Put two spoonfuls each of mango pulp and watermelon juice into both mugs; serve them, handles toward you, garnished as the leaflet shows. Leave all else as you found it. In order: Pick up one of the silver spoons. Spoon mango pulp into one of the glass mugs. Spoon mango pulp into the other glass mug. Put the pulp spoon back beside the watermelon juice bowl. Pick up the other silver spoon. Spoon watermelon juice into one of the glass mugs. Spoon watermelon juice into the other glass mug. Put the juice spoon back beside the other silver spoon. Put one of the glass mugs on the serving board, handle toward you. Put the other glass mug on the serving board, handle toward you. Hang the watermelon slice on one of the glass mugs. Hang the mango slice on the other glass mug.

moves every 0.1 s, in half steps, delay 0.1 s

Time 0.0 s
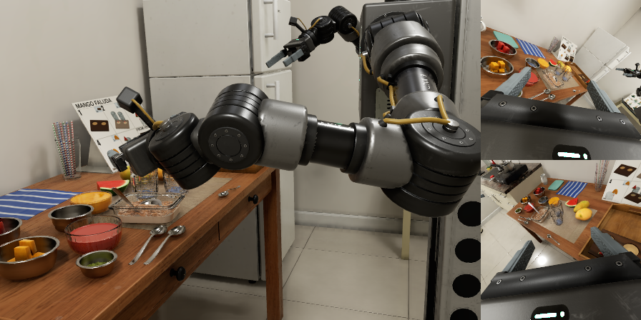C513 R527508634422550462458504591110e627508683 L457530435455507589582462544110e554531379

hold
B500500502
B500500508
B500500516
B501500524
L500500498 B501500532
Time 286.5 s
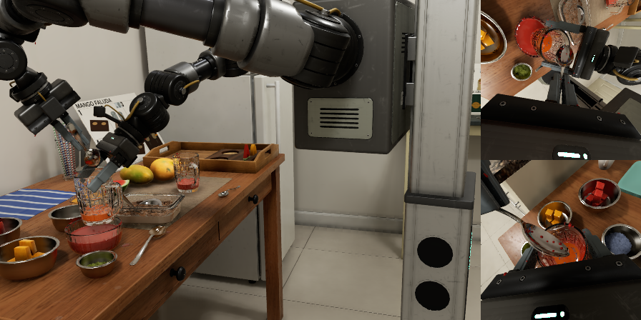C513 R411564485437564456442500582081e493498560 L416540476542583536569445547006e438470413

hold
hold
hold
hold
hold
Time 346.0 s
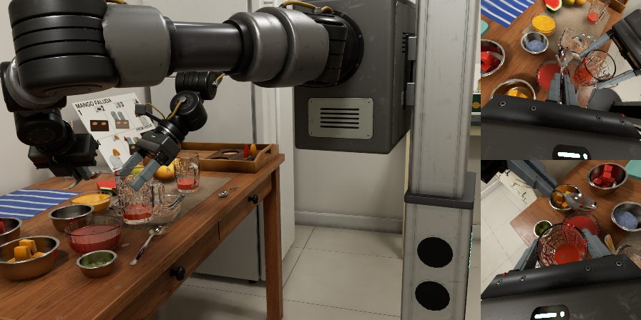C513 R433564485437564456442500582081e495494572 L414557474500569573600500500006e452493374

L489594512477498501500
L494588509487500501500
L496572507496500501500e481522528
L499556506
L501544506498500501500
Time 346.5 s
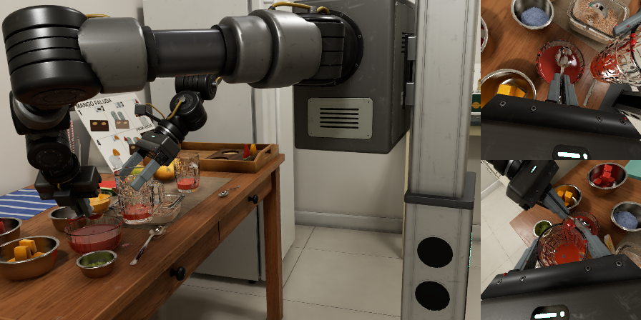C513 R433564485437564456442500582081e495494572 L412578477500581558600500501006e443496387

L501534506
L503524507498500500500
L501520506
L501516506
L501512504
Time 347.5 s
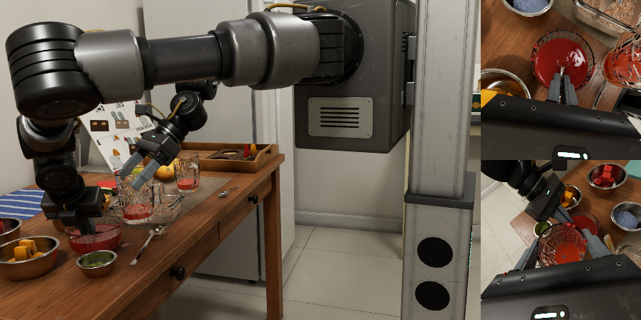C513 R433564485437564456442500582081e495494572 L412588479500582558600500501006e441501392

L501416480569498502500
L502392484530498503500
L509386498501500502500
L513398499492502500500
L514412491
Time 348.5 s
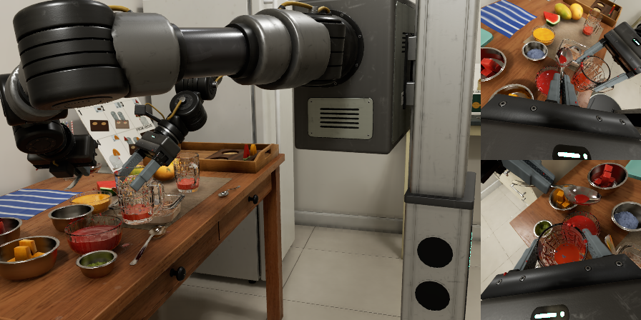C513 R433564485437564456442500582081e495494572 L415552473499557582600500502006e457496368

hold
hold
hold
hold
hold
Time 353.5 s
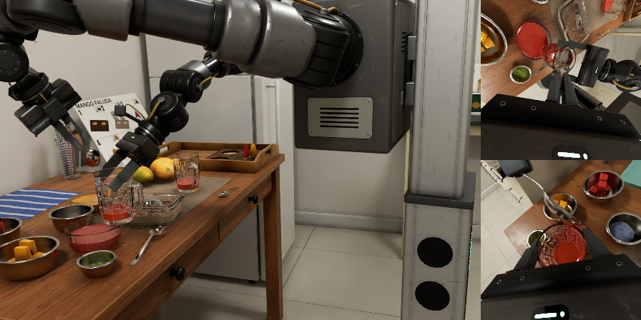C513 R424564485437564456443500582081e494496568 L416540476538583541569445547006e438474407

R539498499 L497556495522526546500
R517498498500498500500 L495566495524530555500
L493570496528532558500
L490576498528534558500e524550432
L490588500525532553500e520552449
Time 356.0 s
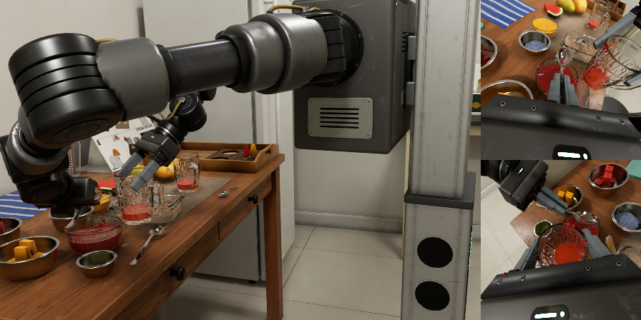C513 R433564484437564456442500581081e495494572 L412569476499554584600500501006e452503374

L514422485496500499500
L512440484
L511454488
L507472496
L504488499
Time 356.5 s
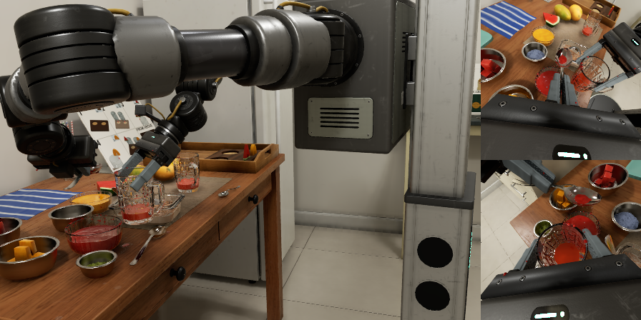C513 R433564485437564455442500581081e495494572 L415552473499556583600500501006e457497368

hold
hold
hold
hold
hold
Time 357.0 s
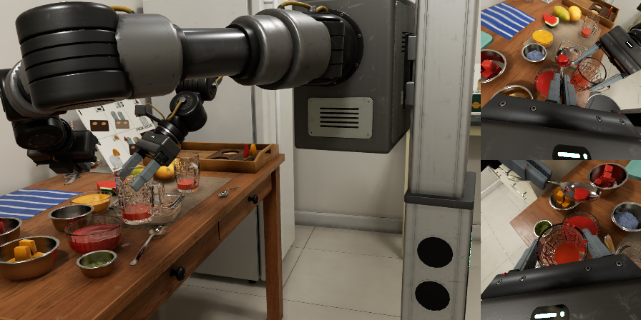C513 R433564485437564455442500581081e495494572 L416551473499556583600500501006e457497368

hold
hold
hold
hold
hold
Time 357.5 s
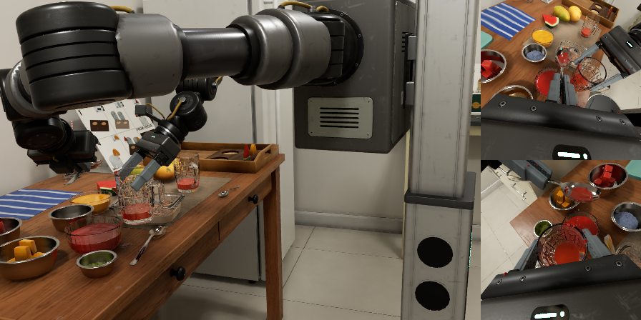C513 R433564485437564455442500581081e495494572 L416551473499556583600500501006e457497368

hold
hold
hold
R484496500
R465496500
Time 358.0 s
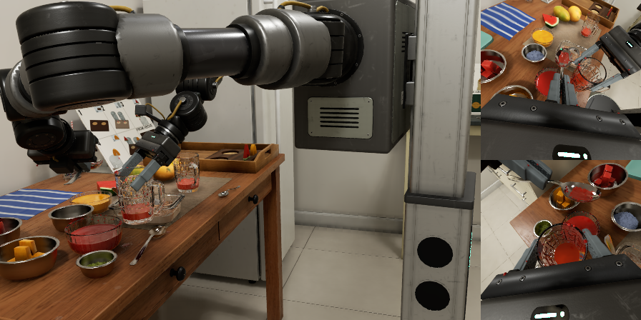C513 R433564485437564455442500581081e495494572 L416551473499556583600500501006e457497368

R445496499
R434498499
R430498500
R432496501500502500500 L502498500499500498500
R444496501 L502492500490496489500
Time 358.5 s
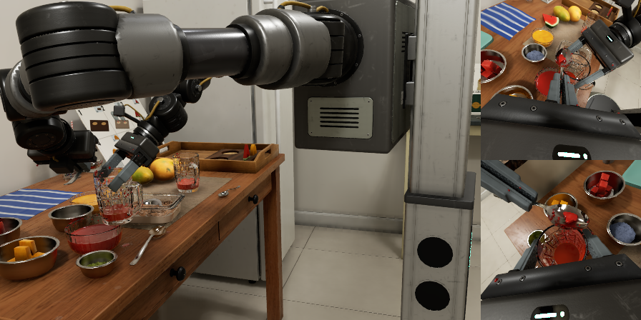C513 R420564485438564455442500581081e494496566 L416551473499556583600500501006e457497368

R459496501 L504486501482492479500
R477496503 L506482501476490472500
L507482504473488467500e471464536
L503482505473486467500
L503482505473488467500
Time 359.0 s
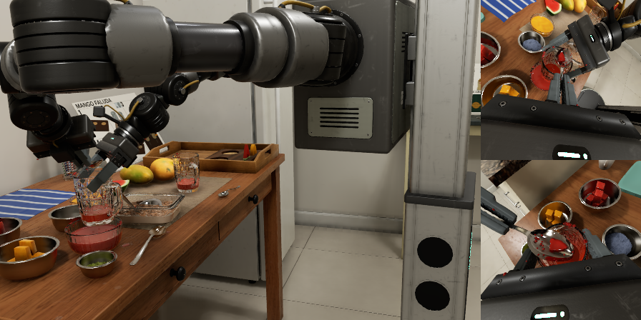C513 R410564485437564456442500582081e493498560 L416548473506567574598482509006e453492373

L503482505473488467500
L501482504473488467500
L501484506473488467500
L501484506472488469500
L500484508472488469500
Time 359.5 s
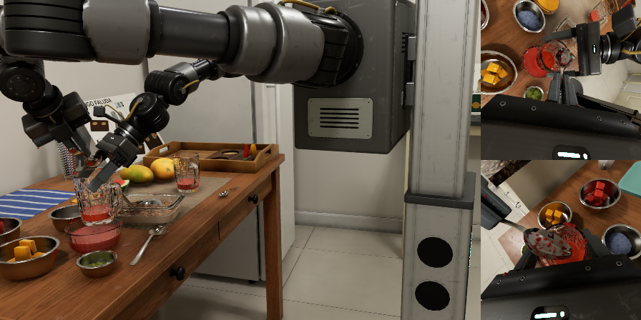C513 R410564485437564456442500582081e493498560 L417544474519579558588459526006e445484386

L498482508472488469500
L498486508474488469500
L498488508478490472500e481466572
L499492504488494483500e491472545
hold
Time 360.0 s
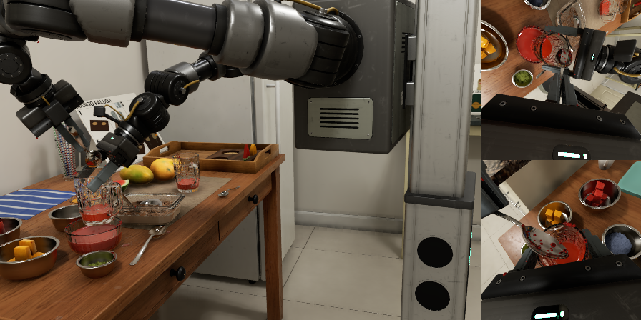C513 R410564485437564456442500582081e493498560 L416540476536583543571446544006e439476403

hold
R502496499 L502498499500500502500
hold
L501500502
hold
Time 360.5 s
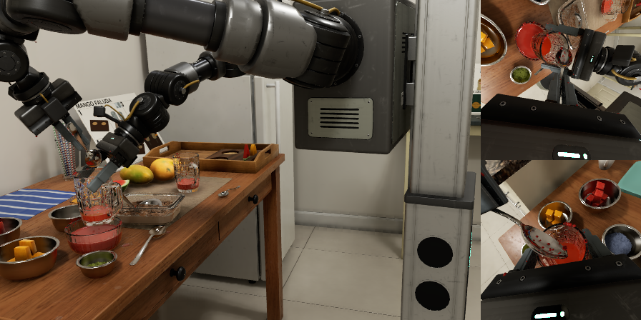C513 R410564485437564456442500582081e493498560 L416540476537583542569445547006e439474405

hold
hold
hold
hold
hold
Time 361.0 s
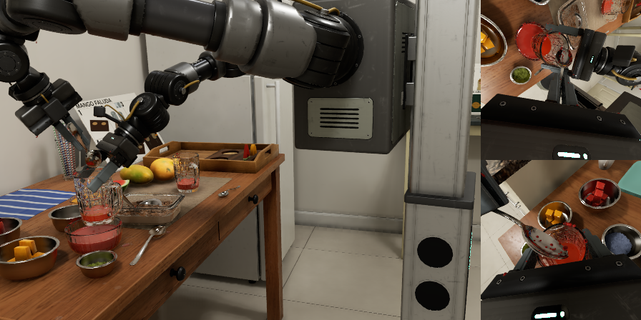C513 R410564485437564456442500582081e493498561 L416540476537583542569445547006e439474405

R529498501
R557498501
R582496501
R592496501 L502500500501502502500
R586498500e506484534 L500518500507510516500
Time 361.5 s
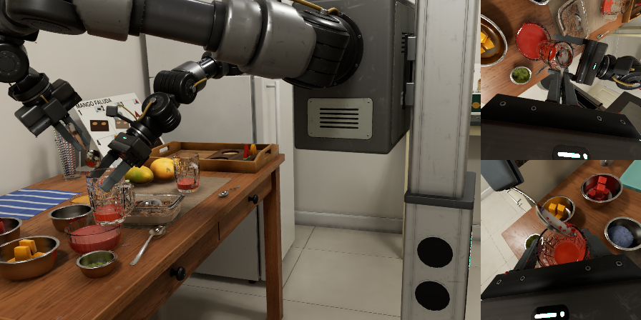C513 R419564485437564456443500582081e494497566 L416540476537583542569445547006e439474405

R568498497 L499540498515518532500
R539498499 L495558495522526546500
R517498498 L493566494527530553500
L493572496528534558500
L492576498528534558500
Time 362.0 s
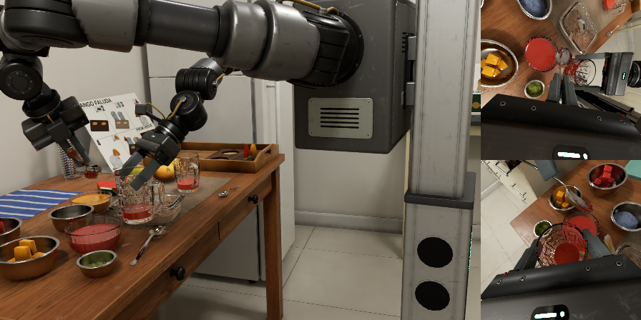C513 R433564485437564456442500582081e495494572 L415550476521585547589463527006e441480395

L490586500525530553500
L489596502521524544500
L491600504514516530500
L494590507
L496572507e488528518
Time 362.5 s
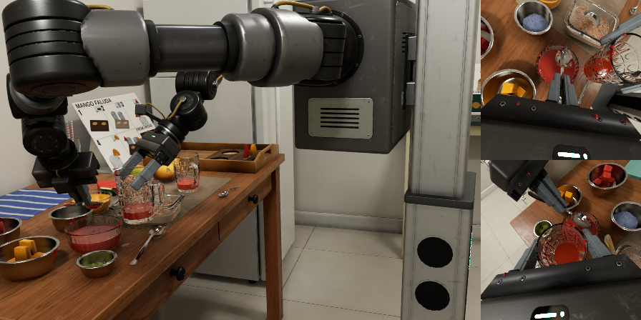C513 R433564485437564456442500582081e495494572 L412572476501580560600498501006e445495385

L500554508498500501500e487520522
L500538508e489510520
L501530506496500499500e492510519
L501524506498500500500e490512516
L501520506
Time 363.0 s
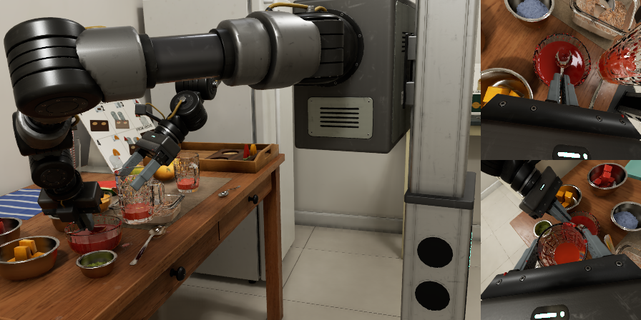C513 R433564485437564456442500582081e495494572 L412586478500580559600500500006e442500389

L501512504
hold
hold
L502498499506500499500
L503478497546500498500
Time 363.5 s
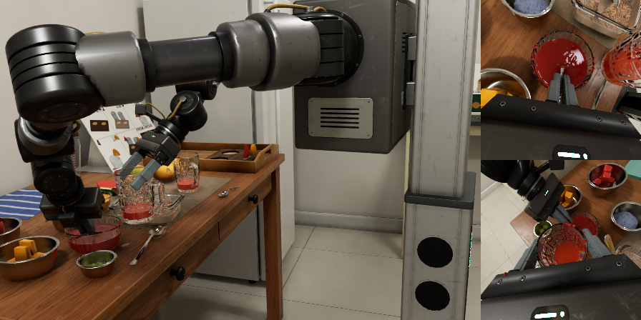C513 R433564485437564456442500582081e495494572 L412588479500581559600500500006e442501391

L502450490582500499500
L500416482567498501500
L502394484
L507386497501500502500
L513400499492502500500
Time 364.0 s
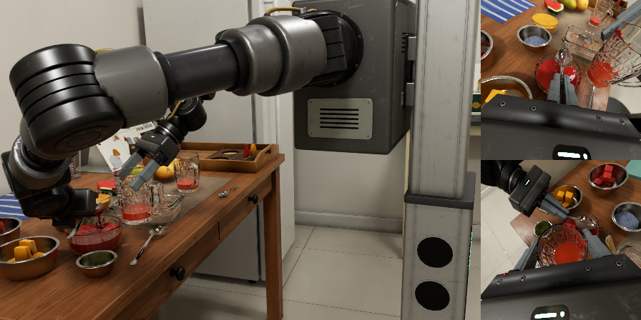C513 R433564484437564456442500582081e495494572 L412574476499552586600500501006e452506375

L514410491
L514424485496500499500
L512440482
L511452488
L507472496
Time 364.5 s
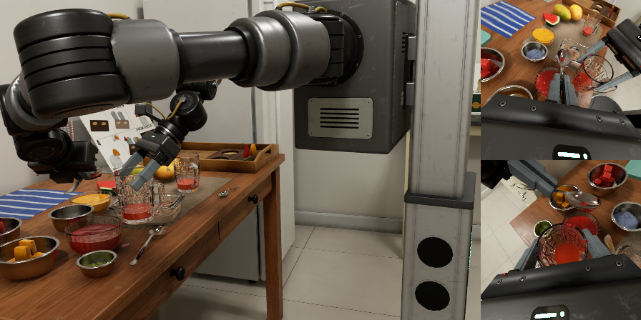C513 R433564485437564456442500582081e495494572 L415554474499555583600500501006e456498369

hold
hold
hold
hold
L502498500
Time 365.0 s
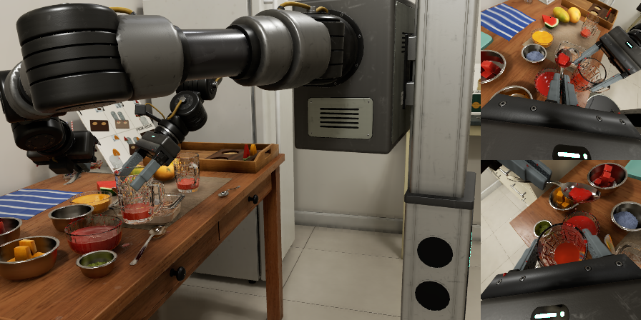C513 R433564485437564456442500582081e495494572 L416551473500555583600499501006e457497368

hold
hold
hold
hold
hold
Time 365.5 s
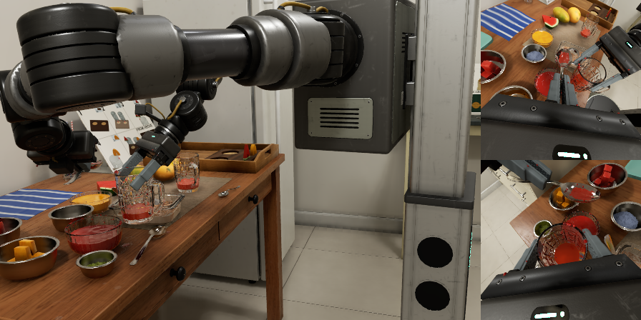C513 R433564485437564456442500582081e495494572 L416550473500555583600499501006e457497368

hold
hold
hold
hold
hold
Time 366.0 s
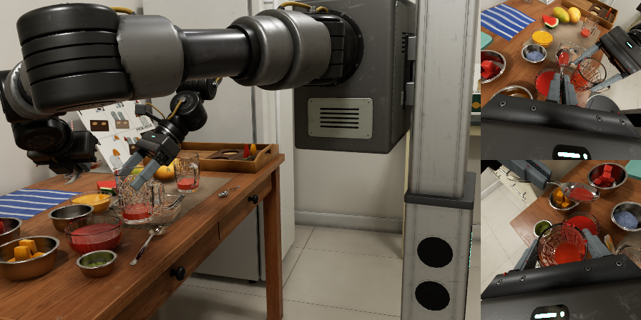C513 R433564485437564456442500582081e495494572 L416550473500555583600499501006e457497368

hold
hold
R484498500
R465498500
R445498499
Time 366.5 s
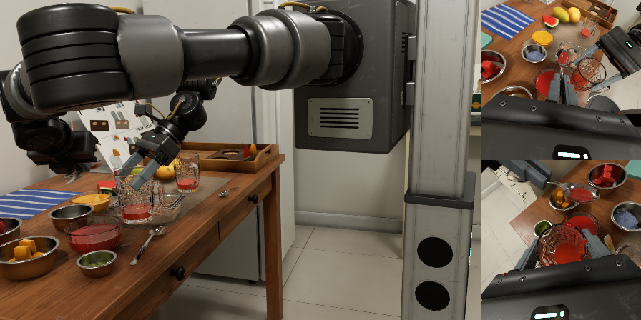C513 R432564485437564456442500582081e495495571 L416550473500555583600499501006e457497368

R434498499
R428496500500500500500
R432496501 L502498500499500498500
R444496501 L504492501492496490500e492482506
R459498501 L504486501482492479500e484474517
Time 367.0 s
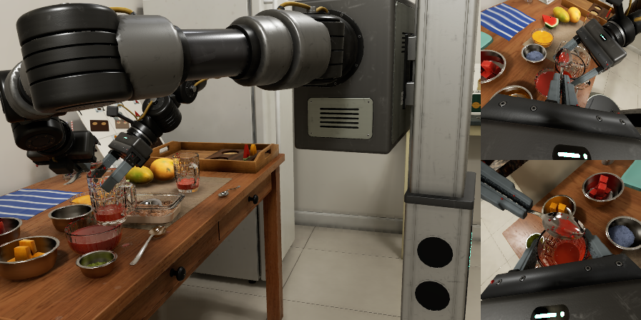C513 R416564484438564456442500582081e493497564 L416551473500556583600499501006e457497368

R477496501 L506482501476488472500
L505484503475488467500
L503482505475488467500
L503482505473488467500
L503482505473486467500
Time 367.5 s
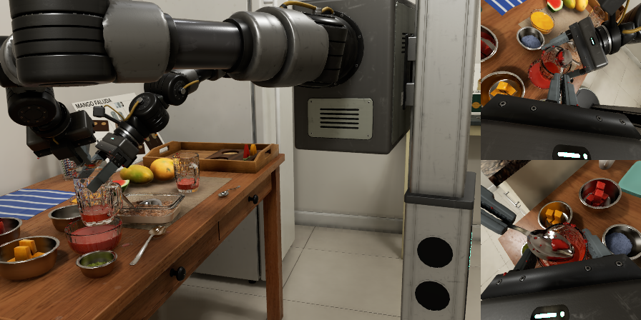C513 R410564484438564456442500582081e493498560 L416547473507569572597477512006e452491374

L501482504473486467500
L501482506473488467500
L500484508472488469500
L500484508472488469500
L498484508474488469500
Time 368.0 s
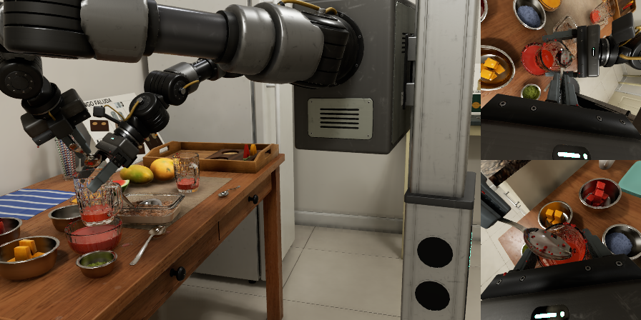C513 R410564484438564456442500582081e493498560 L416543475521580557585456530006e444483388

L499486506476488470500
L499488506480490473500
L499492504486494482500
hold
hold
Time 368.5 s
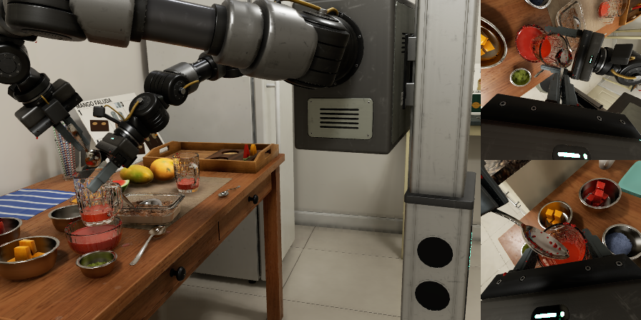C513 R410564484438564456442500582081e493498560 L416540476536582544569445546006e439476403

hold
hold
hold
R501498502
hold
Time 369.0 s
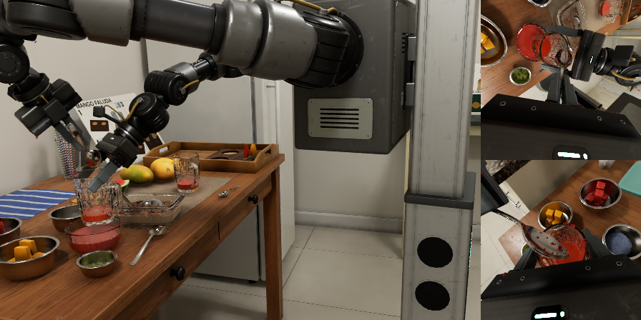C513 R410564484438564456442500582081e493498560 L416540476536582544569445547006e439476404

hold
hold
hold
hold
R529496501
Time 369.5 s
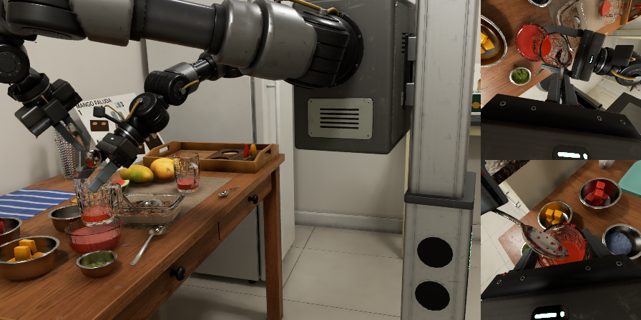C513 R410564485438564456442500582081e493498560 L416540476536582544569445546006e439476404

R557496501
R584496501
R592498501e508482543 L502500500501500504500
R586498500 L500518500508508518500e508504475
R568498499 L499538498515518532500e513518454
